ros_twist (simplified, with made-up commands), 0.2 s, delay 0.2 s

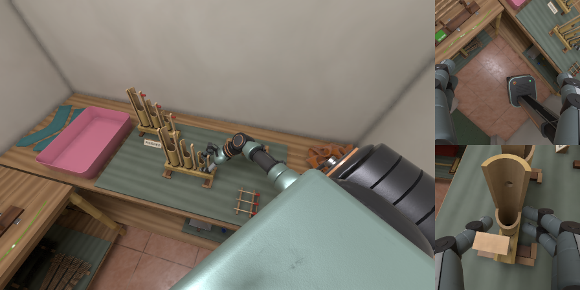R 536 -291 125, 47 54 -70, 76 -65 0, 37, tips 0 -28 146, 12 27 147, -12 27 146. L 387 398 720, 39 -19 -90, -16 -98 14, 126, tips 0 75 145, 12 -74 147, -12 -74 147. Base. Head -38 52. Camera 112 -45 877, 49 -38 -78, -61 -79 0

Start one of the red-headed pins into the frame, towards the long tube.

right_twist: {linear: {x: -0.070, y: -0.080, z: 0.139}, angular: {x: 0.00, y: 0.00, z: 0.00}}
right_gripper: {position: 0.037}
right_thumb: {thumb_x: 0.000, thumb_y: 0.000, thumb_z: 0.000}
right_index: {index_x: 0.000, index_y: 0.000, index_z: 0.000}
right_middle: {middle_x: 0.000, middle_y: 0.000, middle_z: 0.000}
left_twist: {linear: {x: 0.000, y: 0.000, z: 0.000}, angular: {x: 0.00, y: 0.00, z: 0.00}}
left_gripper: {position: 0.126}
left_thumb: {thumb_x: 0.000, thumb_y: 0.000, thumb_z: 0.000}
left_index: {index_x: 0.000, index_y: 0.000, index_z: 0.000}
left_middle: {middle_x: 0.000, middle_y: 0.000, middle_z: 0.000}
cmd_vel: {linear: {x: 0.000, y: 0.000}, angular: {z: 0.00}}
head: {pan: 0.00, tilt: 0.00}
